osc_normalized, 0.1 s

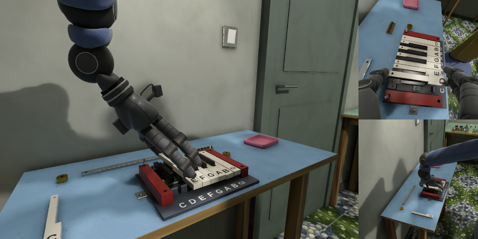R 486 -641 874, -58 -4 -81, -23 97 11, 138, tips 0 -83 177, 15 71 180, -15 84 177. Base. Camera 608 -241 1047, -33 -92 -20, -94 34 -1

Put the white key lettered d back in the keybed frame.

[0.006, -0.002, -0.011, 0.000, 0.000, 0.000, -0.61, 0.000, 0.000, 0.000, 0.000, 0.000, 0.000, 0.000, 0.000, 0.000, 0.000, 0.000, 0.000]
